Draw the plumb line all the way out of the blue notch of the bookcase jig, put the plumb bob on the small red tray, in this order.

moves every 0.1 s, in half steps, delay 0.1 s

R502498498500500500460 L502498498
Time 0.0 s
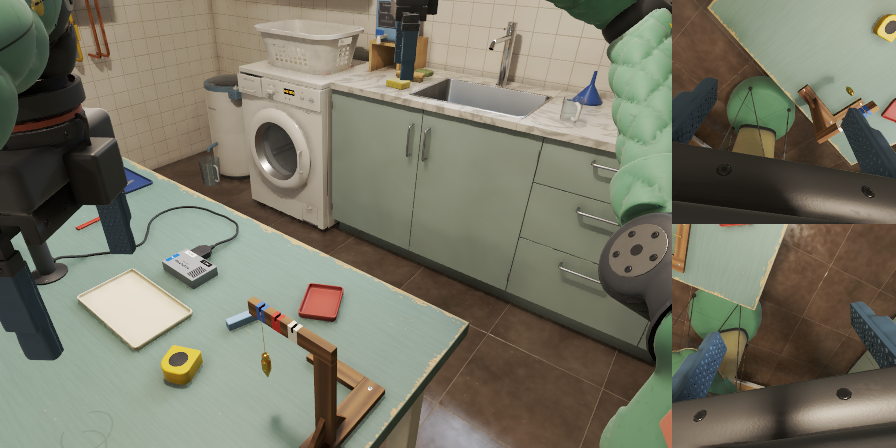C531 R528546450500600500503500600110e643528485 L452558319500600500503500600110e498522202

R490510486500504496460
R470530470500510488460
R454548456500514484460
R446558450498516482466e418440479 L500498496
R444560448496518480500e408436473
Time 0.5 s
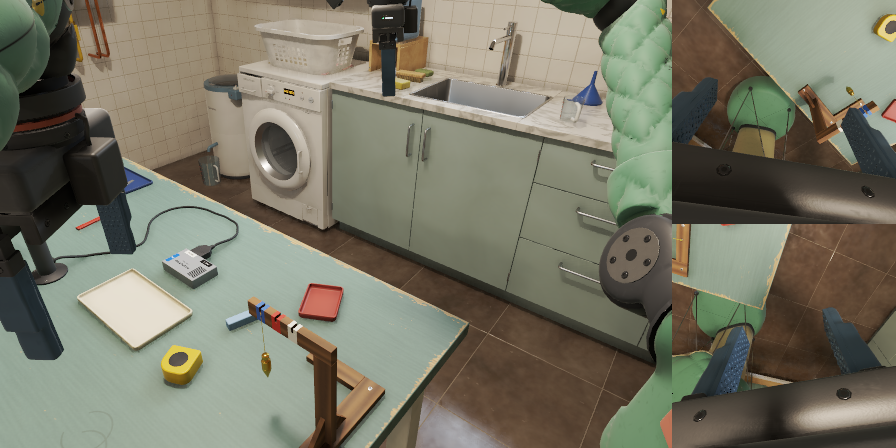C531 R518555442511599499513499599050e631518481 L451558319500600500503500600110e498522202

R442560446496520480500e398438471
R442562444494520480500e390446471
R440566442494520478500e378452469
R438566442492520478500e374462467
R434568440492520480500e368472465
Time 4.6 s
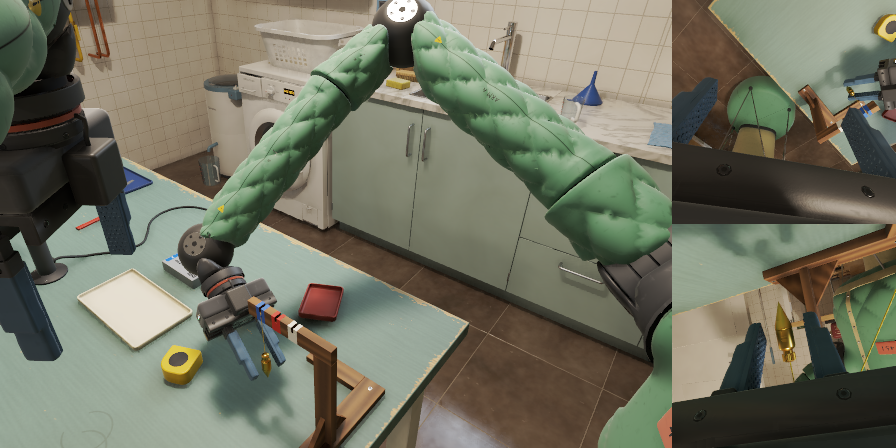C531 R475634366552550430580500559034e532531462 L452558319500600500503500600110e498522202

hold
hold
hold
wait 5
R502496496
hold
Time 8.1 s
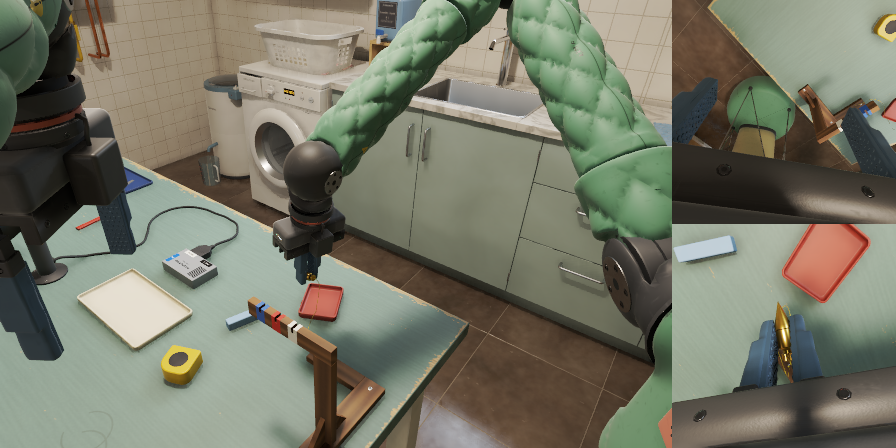C531 R488629412489598514581500558012e578509472 L452558319500600500503500600110e498522202

R524584560518498512500
R522572550516500510500
R518560542514500508500
R514542528510500506500
R510526518506500504500
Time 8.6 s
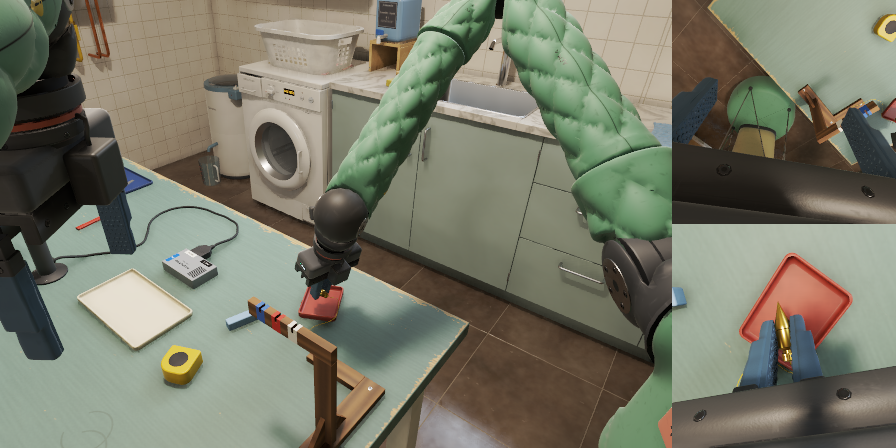C531 R492648425481595526581500559012e575513474 L452558319500600500503500600110e498522202

R506510508e480506498
hold
hold
hold
hold
R502498498
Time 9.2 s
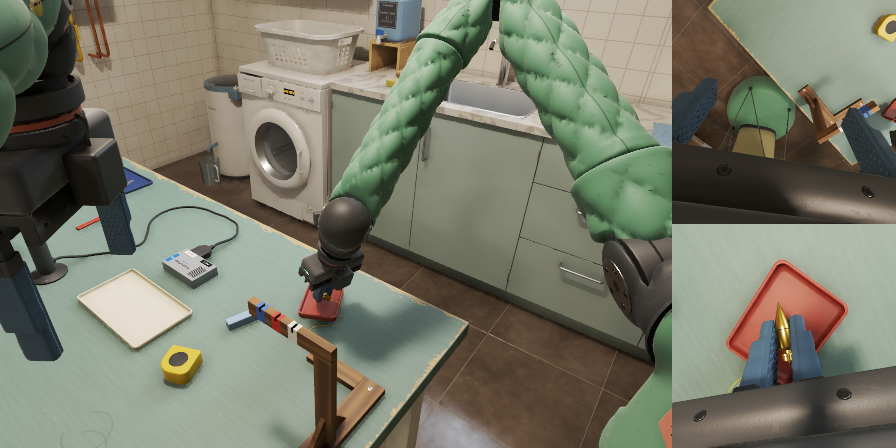C531 R492650426480594527581500559012e574514474 L452558319500600500503500600110e498522202

R502502498
R502506498
R502508500
R502508500
R502506498
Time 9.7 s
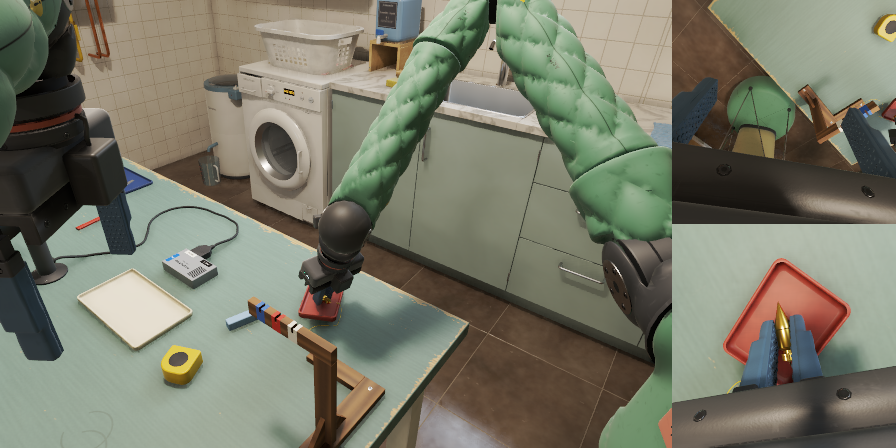C531 R492652426480594527581500559012e572515475 L452558319500600500503500600110e498522202

R502502498502500502500
R502502498
R502496498500500500500
hold
hold
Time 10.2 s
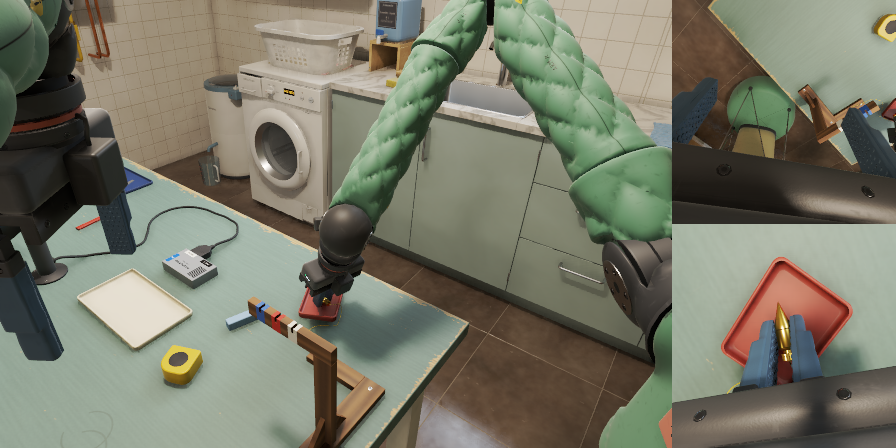C531 R492653426480594527581500559012e572516475 L452558319500600500503500600110e498522202

hold
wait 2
R504496498500500500510
R504496498500500500509
hold
hold
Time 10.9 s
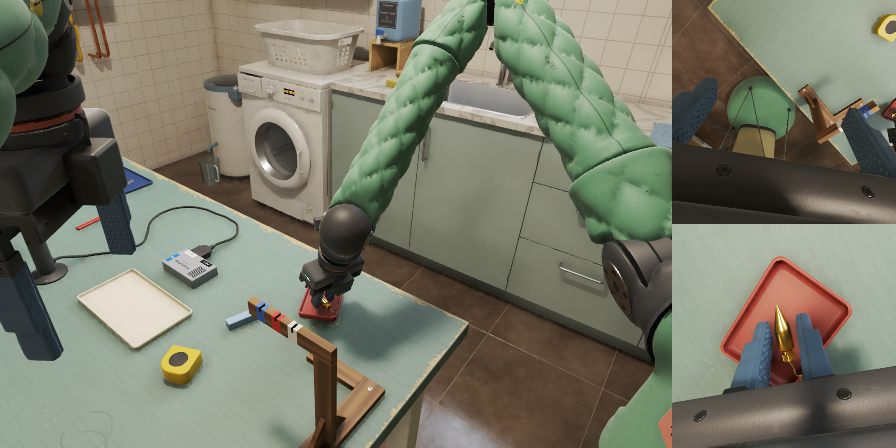C531 R493653426480594527581500559022e572516475 L452558319500600500503500600110e498522202

R500496500502500500504
hold
R502496498
hold
R502494498
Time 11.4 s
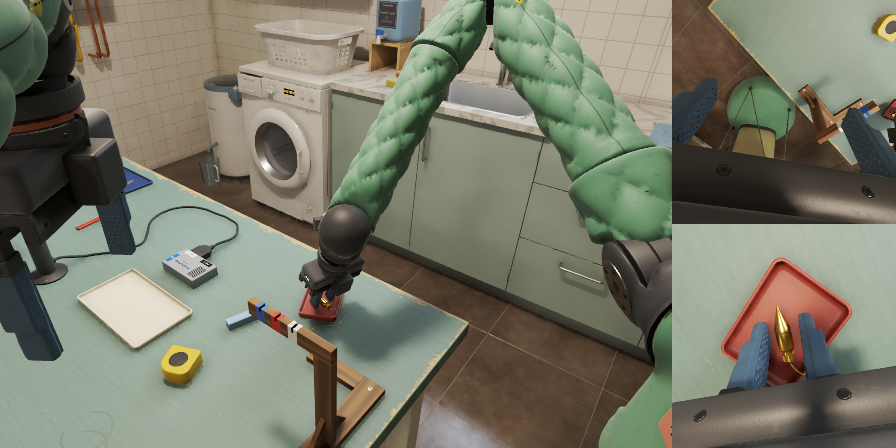C531 R492653426480594528581499559026e571515475 L452558319500600500503500600110e498522202

R504476496
R508450492500500500540
R514426482500500502540
R518412476500500502540
R520412472500500500540e540458478
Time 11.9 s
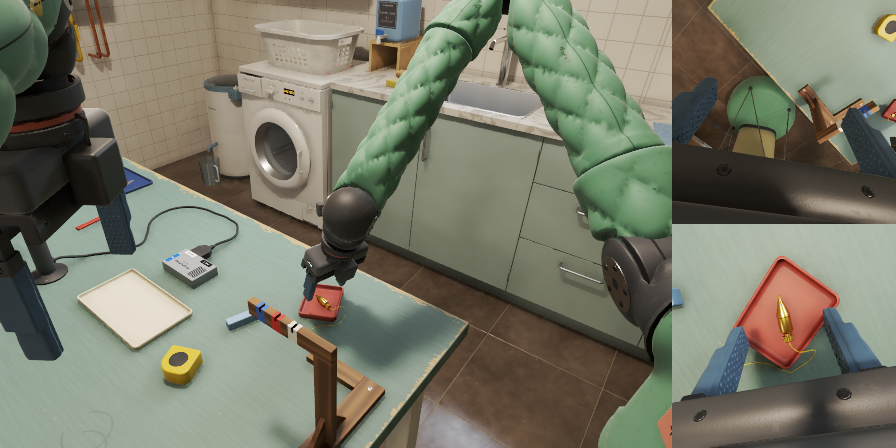C531 R495639423479594528581500559087e581508473 L452558319500600500503500600110e498522202

R520420472500500498523e534460478
R516442478e520476484
R512462486e510486490
R506482492
hold
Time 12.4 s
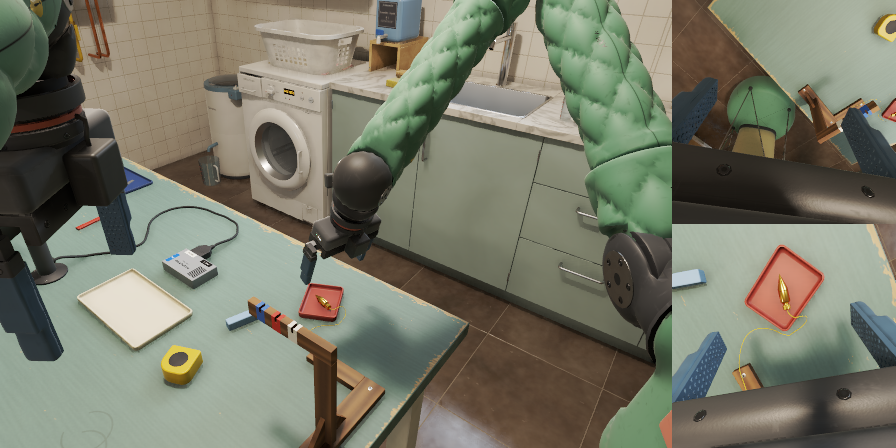C531 R498626419480594528581500559110e590502469 L452558319500600500503500600110e498522203

hold
R504496498
hold
hold
hold
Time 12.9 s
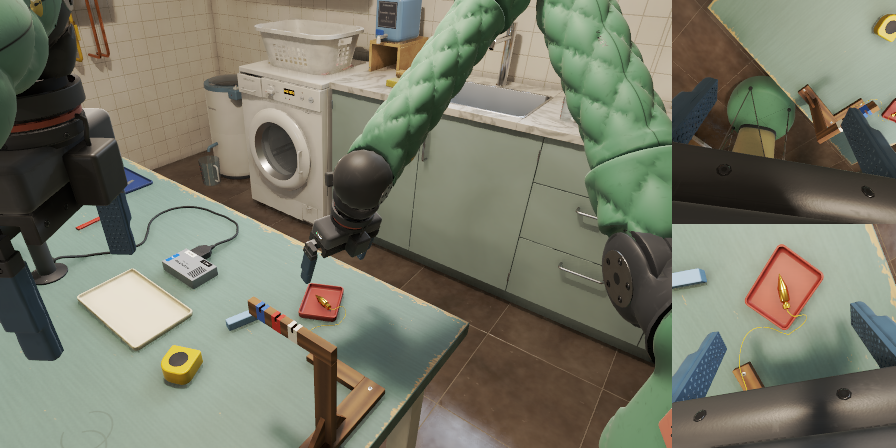C531 R498626419480594528581500559110e590501469 L452558319500600500503500600110e498522203

hold
hold
hold
hold
hold
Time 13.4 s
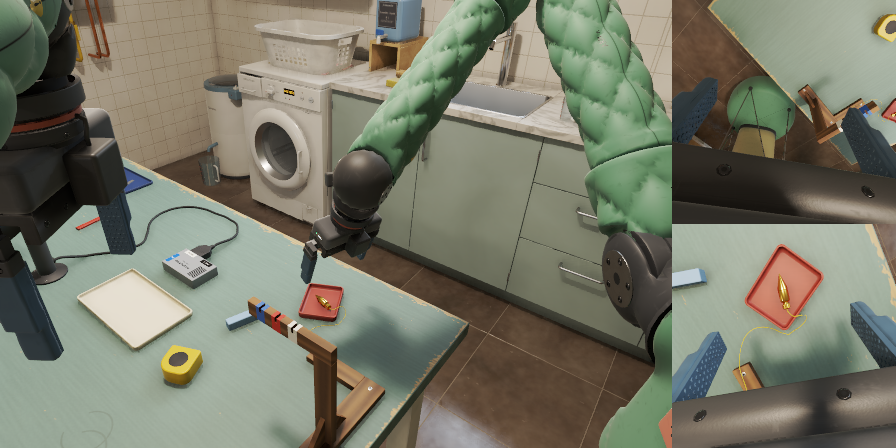C531 R498626419480594528581500559110e590501469 L452558319500600500503500600110e498522203

hold
hold
hold
hold
hold
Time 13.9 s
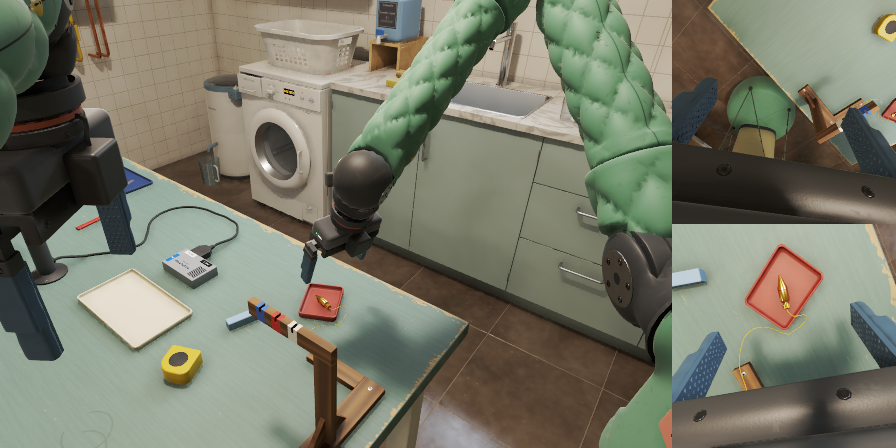C531 R498626419480594528581500559110e590501469 L452558319500600500503500600110e498522203

done
